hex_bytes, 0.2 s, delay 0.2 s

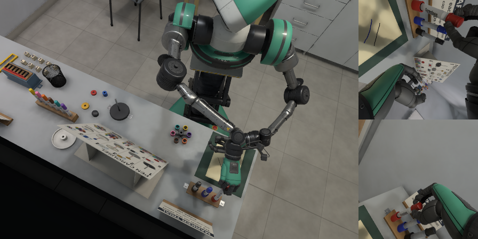R 252 892 146, -13 95 -29, 0 -29 -96, 12, tips 15 32 124, 24 59 126, 6 59 124, -10 43 56, -22 42 51. L 214 878 331, -91 -39 13, 41 -86 30, 32, tips 15 -23 124, 24 -71 125, 6 -70 125, -10 -41 66, -21 -39 59. Base. Camera 1072, 6 90 44, 100 -7 0

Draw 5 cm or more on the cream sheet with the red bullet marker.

7D2879865915868800FFF800800800800800800800800800800800800800800800800800800800800800AA6800800800800800800800800800800800800800800800800800800
